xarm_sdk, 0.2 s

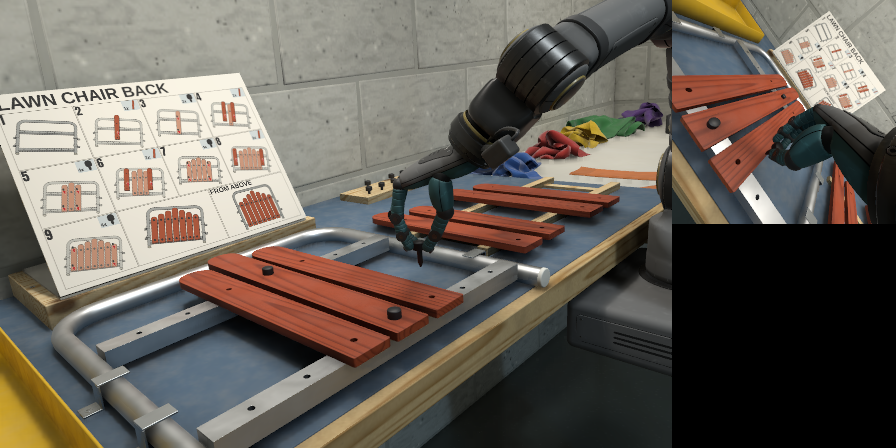R 207 476 96, 11 2 -99, 96 26 11, 8, tips 13 30 104, 20 50 105, 6 51 105. Base. Camera -168 924 289, 73 -63 -27, -67 -73 -10
arm.set_servo_cartesian([207.0, 476.0, 96.5, 173.5, 0.6, 105.3])
arm.set_gripper_position(87)
arm.move_thumb(13.1, 29.5, 104.0)
arm.move_index(19.6, 50.1, 105.2)
arm.move_middle(5.6, 50.7, 105.3)
base.move(0.0, 0.0, 0.0)

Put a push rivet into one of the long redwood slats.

arm.set_servo_cartesian([185.0, 489.1, 83.8, 173.5, 0.4, 105.9])
arm.set_gripper_position(0)
arm.move_thumb(14.0, 38.2, 101.0)
arm.move_index(18.9, 47.0, 104.0)
arm.move_middle(5.4, 46.1, 103.6)
base.move(-0.1, -0.2, 0.0)
